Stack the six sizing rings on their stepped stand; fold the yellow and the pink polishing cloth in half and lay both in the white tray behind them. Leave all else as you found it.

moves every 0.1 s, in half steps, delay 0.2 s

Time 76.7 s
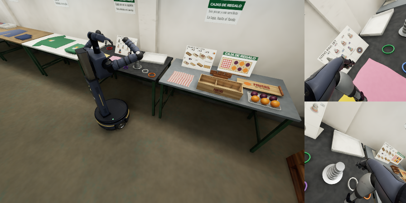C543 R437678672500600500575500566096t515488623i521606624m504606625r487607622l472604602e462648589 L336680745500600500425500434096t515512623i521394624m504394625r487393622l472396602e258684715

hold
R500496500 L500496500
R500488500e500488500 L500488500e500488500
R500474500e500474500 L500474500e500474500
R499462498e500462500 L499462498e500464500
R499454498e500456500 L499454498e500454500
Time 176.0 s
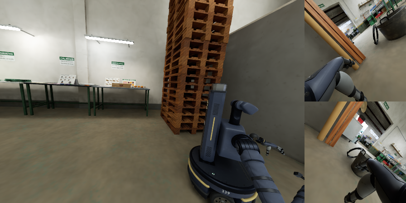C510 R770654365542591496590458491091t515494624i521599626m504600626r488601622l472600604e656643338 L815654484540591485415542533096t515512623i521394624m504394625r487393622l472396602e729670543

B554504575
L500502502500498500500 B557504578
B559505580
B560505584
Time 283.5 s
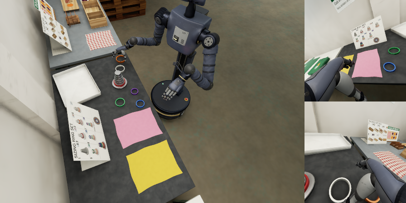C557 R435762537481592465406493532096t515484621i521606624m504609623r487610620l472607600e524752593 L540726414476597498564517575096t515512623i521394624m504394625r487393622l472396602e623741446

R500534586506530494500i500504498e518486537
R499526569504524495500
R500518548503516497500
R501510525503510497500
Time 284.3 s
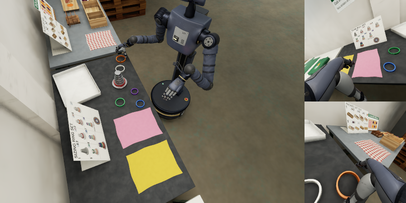C557 R435771561479595475418496556096t515484621i521605624m504609623r487610620l472607600e532749601 L540726414476597498564517575096t515512623i521394624m504394625r487393622l472396602e623741446

hold
R501518498
R501538498e506492514
R501550498e500486527
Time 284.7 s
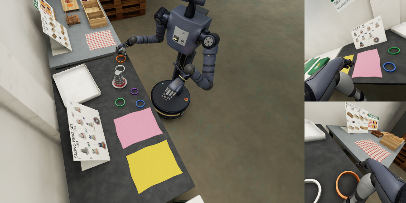C557 R435772561479595475417496556096t515484621i521605624m504609623r487610620l472607600e532749601 L540726414476597498564517575096t515512623i521394624m504394625r487393622l472396602e623741446

R500548500e502490520
R499538502
R500526500
R501514498
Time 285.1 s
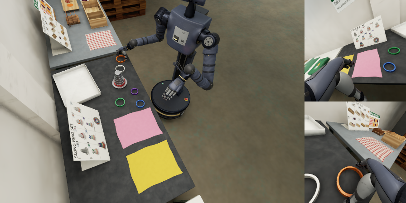C557 R435782561479595475417496556096t515484621i521605624m504609623r487610620l472607600e532747604 L540726414476597498564517575096t515512623i521394624m504394625r487393622l472396602e623741446

hold
R500504500i501507497
Ri501508496r500498501
R500502500i500504498
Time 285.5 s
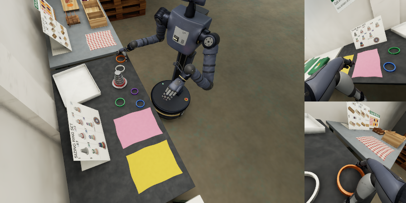C557 R435784561478595476418496556096t515484621i521606624m504609623r487611620l472607600e533748604 L540726414476597498563518575096t515512623i521394624m504394625r487393622l472396602e623741447

R500498500r500498501
R500494500t500502502i500494502m500497502r500494502l500496503
Rt500510504i500488502m500489502r500486502l500491506
R500496500t500511503i500494501m500489501
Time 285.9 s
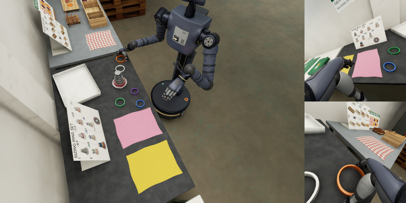C557 R435784561479595476418496556096t515484621i521606624m504609623r487610620l472607600e533748604 L540727414476597498564517575096t515512623i521394624m504394625r487393622l472396602e623741447

R500498500t500511502i500503499m500489500r500494500l501492504
Rt500497499r500495500l501498501
Rt500497499i500494501m500500501r500495500l500497501
Rt500503501i500491502m500498501l500498501
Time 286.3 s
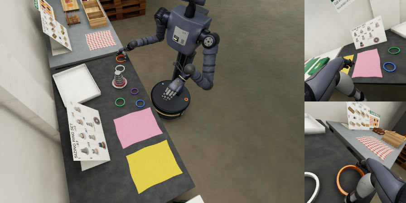C557 R435783561479595475417496556093t515493624i521603625m504598625r488599621l472597606e533748604 L540726414476597498564517575096t515512623i521394624m504394625r487393622l472396602e623741446

Rt500516504i500485501m500494500r500498500l500499501
Rt500518504i500489500r500493500l500495502
Ri500489501m500494500
Ri499489501
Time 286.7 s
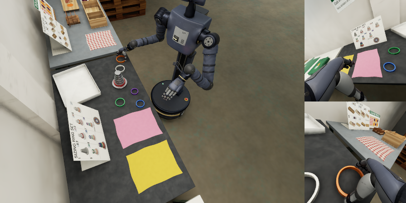C557 R435783561479595475417496556091t515490624i521597625m504595625r488595621l472594607e533748604 L540726414476597498564518575096t515512623i521394624m504394625r487393622l472396602e623741446

Rt500516503
Ri499488501
R500500500
R500488500
R500474500
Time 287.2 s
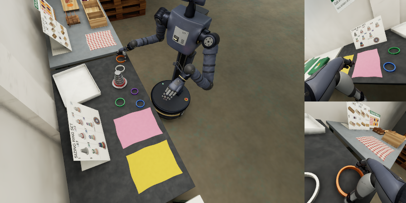C557 R435783561479595475417496556091t515491624i521597625m504595625r488590621l473588609e533748604 L540726414476597498564517575096t515512623i521394624m504394625r487393622l472396602e623741446

R500472500
R500478500
R500486500
hold
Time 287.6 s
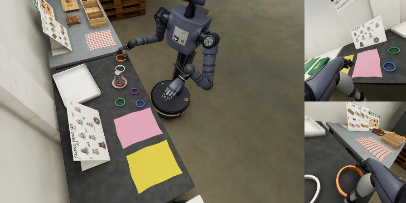C557 R435779561479595475417496556091t515491624i521597625m504595625r488590621l473588609e532748604 L540726414476597498564517575096t515512623i521394624m504394625r487393622l472396602e623741446

hold
hold
R500470494500498500500
R501440484500494500500t501515503e472496510
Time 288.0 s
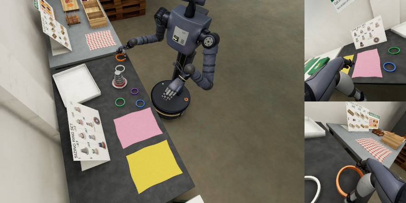C557 R435777561479595475417496556091t515491624i521597625m504595625r488590621l473589609e532747604 L540726414476597498564517575096t515512623i521394624m504394625r487393622l472396602e623741446

R500428460500484500500
R500430439501476498500
R501428429501472498500
R502430427501472498500
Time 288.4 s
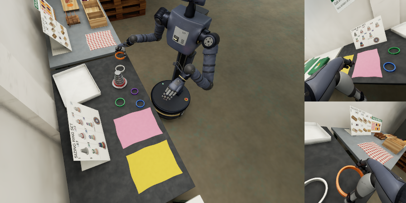C557 R435766555481595474413496550091t515491624i521597625m504595625r488590621l473589609e527747605 L540726414476597498564518575096t515512623i521394624m504394625r487393622l472396602e623741446

R500434425500472500500e421494479
R499438422500470500500e418492474
R500446418501466498500
R502454413501466498500
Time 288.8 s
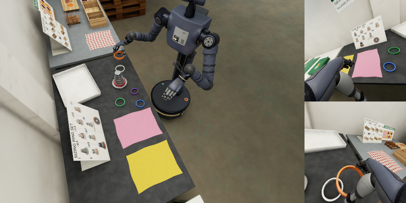C557 R436751539487595471405496531091t515491624i521597625m504595625r488590621l473589609e512747602 L540726414476597498563518575096t515512623i521394624m504394625r487393622l472396602e623741446

R503466411501466498500
R503474411501464498500
R501484410500464500500
R501490410500466500500
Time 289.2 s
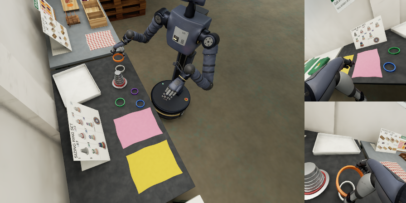C557 R436742520496595470400498506091t515491624i521597625m504595625r488590621l473589609e496745593 L540726414476597498563518575096t515512623i521394624m504394625r487393622l472396602e623741446

R501496410501466498500
R501500408501466498500t500514503
R501502408498466499500
R502504413498466499500
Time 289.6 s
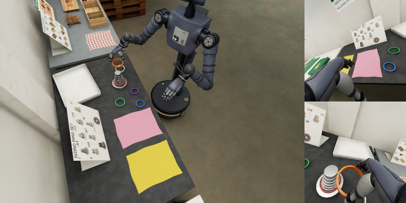C557 R437741501505596471402499480091t515491624i521597625m504595625r488590621l473589609e486743582 L540726414476597498563518575096t515512623i521394624m504394625r487393622l472396602e623741446

R501506431500474500500
R500508452500482500500
R502506473498490499500
R501504490498496499500
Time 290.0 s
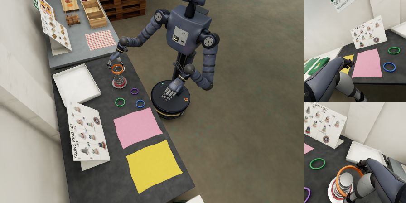C557 R437742485511596474409499460091t515490624i521597625m504595625r488590621l473589609e480740571 L540727414476597498563517575096t515512623i521394624m504394625r487393622l472396602e623741446

hold
hold
R501522498492500498500
R499544497489500495500
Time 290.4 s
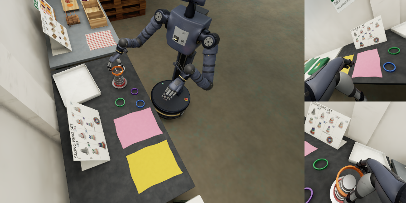C557 R438742483512596473410499457091t515490624i521597625m504595625r488590621l473589609e480740569 L540726414476597498564517575096t515512623i521394624m504394625r487393622l472396602e623741446

R500568500
R500578500496500499500
R501584498
R500580500
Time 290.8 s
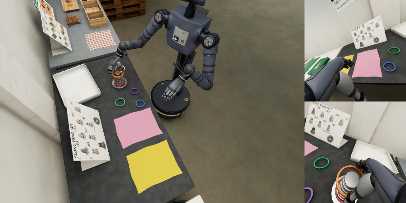C557 R438753482515594469410500456091t515490624i521597625m504595625r488590621l473589609e484743572 L540726414476597498564517575096t515512623i521394624m504394625r487393622l472396602e623741446

R500562500
R500540500
R500528500
R500530500
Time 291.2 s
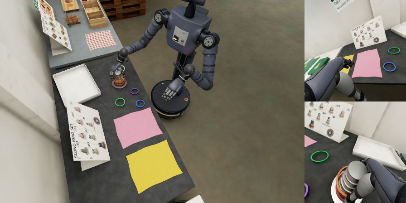C557 R437767482515594468410499456091t515490624i521597625m504595626r488590621l473589609e490746575 L540726414476597498564517575096t515512623i521394624m504394625r487393622l472396602e623741446

R501524498
R503518497
R504512495
R504510495
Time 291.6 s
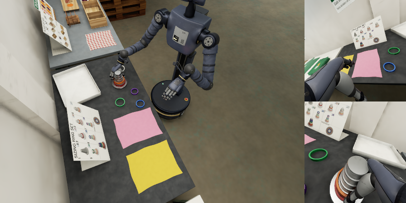C557 R437772483514593467410499457091t515490624i521597625m504594626r488590621l473589609e492747576 L540726415476597498564518575096t515512623i521394624m504394625r487393622l472396602e623741446

hold
hold
hold
R499500497500500500500
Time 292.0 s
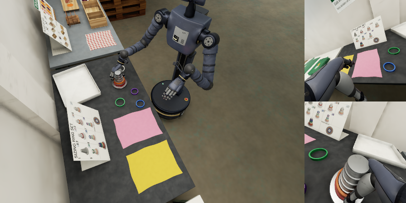C557 R437772483515593467410499457091t515490624i521597625m504595626r488590621l473589609e493747577 L540726415476597498564518575096t515512623i521394624m504394625r487393622l472396602e623741446

hold
hold
hold
R500500500500500500500
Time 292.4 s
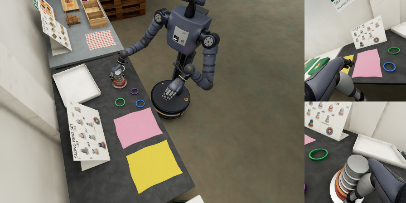C557 R437772483515593466410498456091t515490624i521597625m504595626r488590621l473589609e493747577 L540726414476597498563518575096t515512623i521394624m504394625r487393622l472396602e623741446

hold
hold
hold
hold
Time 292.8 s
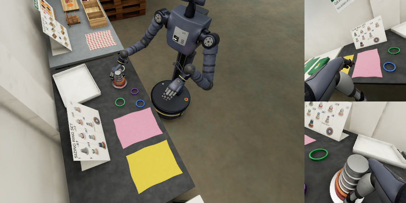C557 R437772483515593465410498456091t515490624i521597625m504595626r488590621l473589609e493748577 L540726414476597498563517575096t515512623i521394624m504394625r487393622l472396602e623741446

R500500500500500500500
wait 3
Rt500508502i500493501m501498500
Rt500501500i500499500m500499500l500501500
Rt500499499i500501500m500501500r500501500
Rt500498499i500503500m500503500r500503500l500503499
Rt499496498i500504500m500504500r500505500l500504499
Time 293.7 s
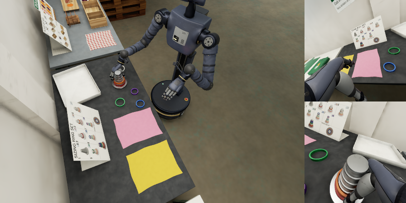C557 R437772483515593465410498457093t516488623i521597625m504595626r488590621l473590609e493748578 L540726414476597498564517575096t515512623i521394624m504394625r487393622l472396602e623741446

Rt500494496i500508499m500509500r500509500l500507497
Rt500496498i500509498m500511499r500515500l500511495
Rt500499500r500514499l499513494
Rt500503502i500502499
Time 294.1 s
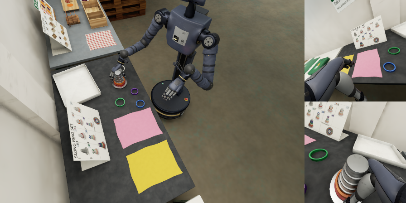C557 R437772483515593465410498457096t515484620i521604624m504601626r488597621l473594608e493748578 L540726414476597498564517575096t515512623i521394624m504394625r487393622l472396602e623741446

hold
R501488498504500499500t500502501l500503498
R501462496506500500500l500503498
R501434496
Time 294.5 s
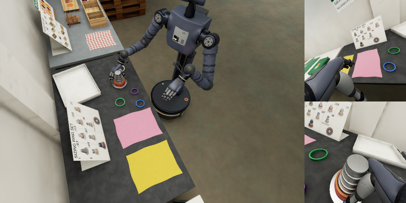C557 R437772483515593466410499457096t515486622i521608623m504608625r488609620l472604603e492747577 L540726414476597498564517575096t515512623i521394624m504394625r487393622l472396602e623741446

R501412498502500501500
R498404506502500501500t500502501i500499501r500497501l499500500
R499414516t500506502i500498501m500498501
R499452529t500502501m500499500
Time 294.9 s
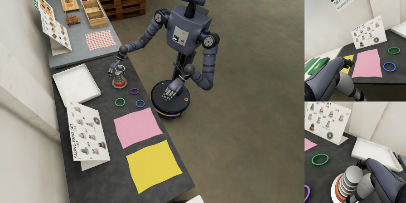C557 R437757482514594468410499457096t515486622i521608623m504608625r488609620l473605602e488745575 L540726414476597498564517575096t515512623i521394624m504394625r487393622l472396602e623741446

R496514547502500501500t500505502i500497501m500497501
R497560562t500499499i500499500
R498572575501500503500t500502500m500499500
R497558585503500505500t500498499
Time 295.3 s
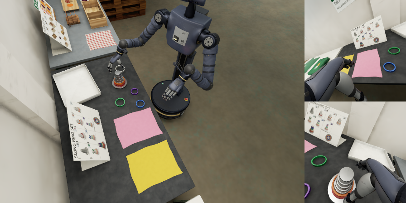C557 R437753490514594469410499457096t515490624i521606624m504606625r488606621l472603603e485743578 L540727414476597498564517575096t515512623i521394624m504394625r487393622l472396602e623741446

R496538593i500499501l500501499
R495526597503500503500
R495530597503500503500t500499500i500499500
R496536587503500503500
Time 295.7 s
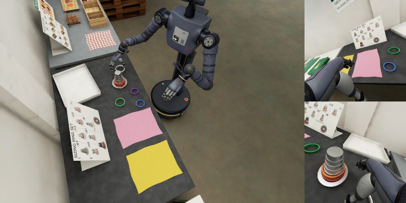C557 R436763508512595470410497457096t515489623i521605624m504605625r488606621l472602604e494743595 L540726414476597498564517575096t515512623i521394624m504394625r487393622l472396602e623741446

R497534562
R499526537i500500501
R498516518i500499501
hold
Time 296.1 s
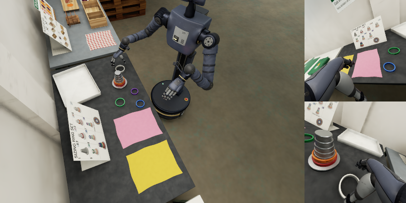C557 R435770525510595472410497457096t515488623i521604624m504605625r488606621l473600604e502739609 L540726415476597498564518575096t515512623i521394624m504394625r487393622l472396602e623741446

R499502502i500501500
hold
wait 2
R501516498
R501534498
